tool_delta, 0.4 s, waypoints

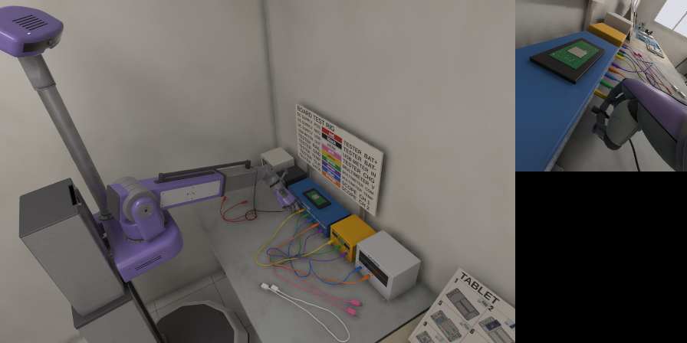R 55 1071 1187, 26 96 13, 47 0 -88, 0, tips 17 38 105, 19 56 104, 7 32 70, -8 29 64, -17 31 57. Base. Camera 1098, -7 57 82, 99 12 0

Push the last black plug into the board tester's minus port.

R505500502499500502500t503520483i504483488m500500500r500500499l500500501 B500500500
